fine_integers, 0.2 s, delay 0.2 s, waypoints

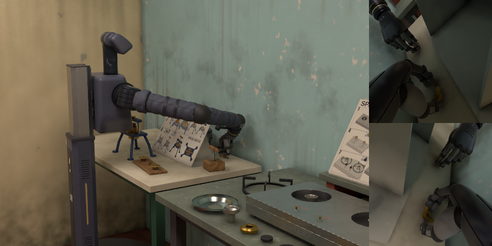R 598 -164 776, 0 0 -100, 0 100 0, 34, tips 15 22 124, 24 72 125, 7 72 125, -10 41 66, -21 39 60. L 570 44 780, 4 -2 -100, -10 100 -3, 35, tips 15 -22 124, 24 -71 126, 6 -72 125, -10 -40 66, -21 -39 59. Base. Camera -721 -2600 1482, 40 90 -19, 91 -41 -1
59845,-16391,77604,-75,-31391,2,3438,1526,2219,12406,2389,7152,12536,660,7161,12506,-966,4056,6600,-2127,3905,5953,57004,4420,78005,-1496,31031,-377,3455,1510,-2210,12437,2381,-7144,12567,597,-7187,12540,-983,-4007,6562,-2141,-3925,5935,0,0,0

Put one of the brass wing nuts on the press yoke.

59845,-16394,77603,-75,-31391,1,3449,1535,2211,12406,2387,7158,12534,663,7178,12512,-973,4086,6610,-2110,3905,5963,57058,4826,77743,-1985,31196,44,3459,1518,-2201,12437,2378,-7150,12565,594,-7192,12537,-988,-4020,6626,-2132,-3908,5972,1,0,2
